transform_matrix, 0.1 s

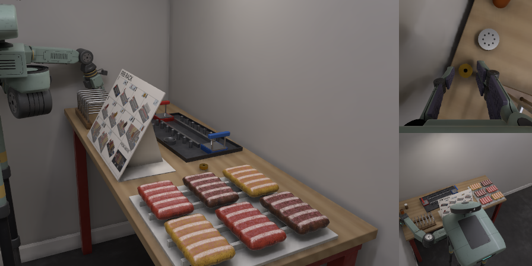R 556 514 22, 33 14 -93, 39 -92 0, 45. Base. Camera 220 -1286 505, 42 84 -34, 90 -43 5
matrix: 0.861 0.388 0.330 0.556 0.362 -0.922 0.139 0.514 0.358 0.000 -0.934 0.022; gripper: 0.045
base: 0.000 0.000 0.000

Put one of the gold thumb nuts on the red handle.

matrix: 0.860 0.388 0.331 0.558 0.361 -0.922 0.141 0.515 0.360 -0.001 -0.933 0.015
